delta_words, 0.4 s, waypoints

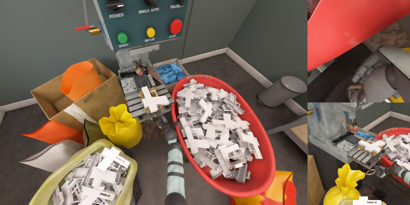R 52 789 370, -39 0 92, 13 99 6, 16, tips 17 29 124, 21 57 125, 5 63 126, -12 42 57, -28 40 52. Base. Camera 1308, 0 86 52, 100 0 0

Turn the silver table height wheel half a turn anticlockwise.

R right 0 tipaway 0 open 25t498490501i501517501m500511499r500498509l501498507 B500500500
